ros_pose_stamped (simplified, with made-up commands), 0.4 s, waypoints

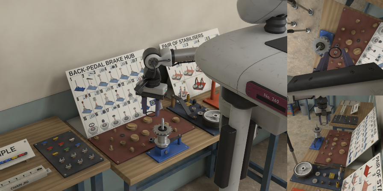R 661 27 168, 1 0 -100, 82 58 1, 41. Camera -443 791 948, 74 -49 -47, -55 -84 1
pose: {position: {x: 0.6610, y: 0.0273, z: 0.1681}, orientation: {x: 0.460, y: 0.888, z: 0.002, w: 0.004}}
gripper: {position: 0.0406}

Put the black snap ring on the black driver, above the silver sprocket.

pose: {position: {x: 0.6068, y: 0.0106, z: 0.1722}, orientation: {x: 0.461, y: 0.888, z: -0.002, w: -0.001}}
gripper: {position: 0.0352}
